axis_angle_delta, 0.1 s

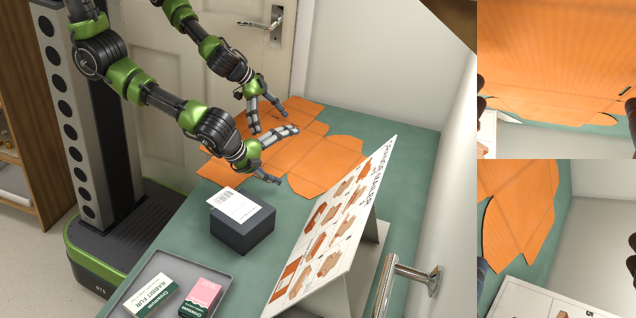R 625 -56 113, 49 81 -32, 3 35 94, 126, tips 0 -75 146, 12 74 147, -12 74 147. L 475 154 46, 64 -16 -75, 15 99 -9, 126, tips 0 75 146, 12 -74 147, -12 -74 147. Base. Camera 1040 -989 908, -40 67 -62, 85 52 2

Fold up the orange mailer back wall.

right position: 3.9 0.0 -0.7; rotation: 0.93 -0.19 0.30 1.6; thumb: 0.0 0.0 0.0; index: 0.0 0.0 0.0; middle: 0.0 0.0 0.0
left position: -2.5 -2.2 -1.7; rotation: 0.09 -0.98 0.20 5.0; thumb: 0.0 0.0 0.0; index: 0.0 0.0 0.0
base: 0.0 0.0 0.0
